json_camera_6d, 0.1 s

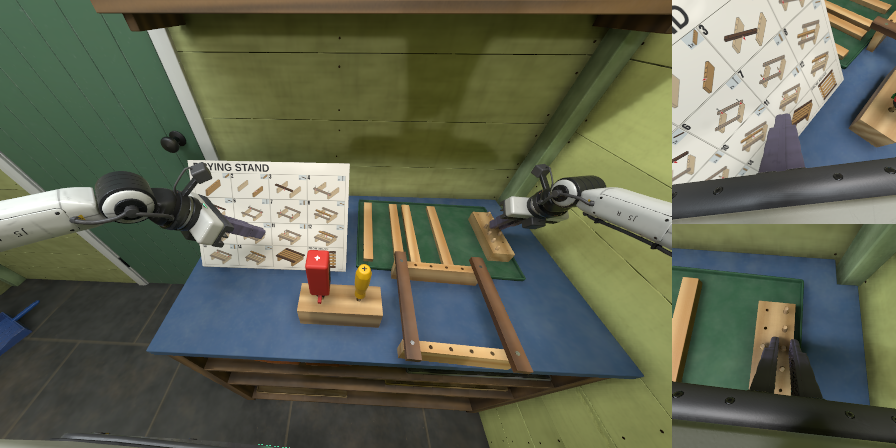R 509 2 704, 7 26 96, 99 11 -11, 16. L -192 21 554, 45 23 86, 70 51 -51, 0. Base. Head 5 45. Camera 1358, 0 -71 -71
{"right": {"position": [0.509, 0.002, 0.704], "rotation": [0.133, -0.959, 0.250, 0.988, 0.110, -0.106], "gripper": 0.016}, "left": {"position": [-0.192, 0.021, 0.554], "rotation": [0.557, -0.828, -0.069, 0.695, 0.510, -0.507], "gripper": 0.000}, "base": [0.000, 0.000, 0.000], "head": [0.088, 0.784]}

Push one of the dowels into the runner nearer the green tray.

{"right": {"position": [0.509, 0.002, 0.704], "rotation": [0.134, -0.959, 0.251, 0.988, 0.110, -0.106], "gripper": 0.000}, "left": {"position": [-0.192, 0.021, 0.554], "rotation": [0.557, -0.828, -0.069, 0.695, 0.510, -0.507], "gripper": 0.000}, "base": [0.000, 0.000, 0.000], "head": [0.089, 0.784]}
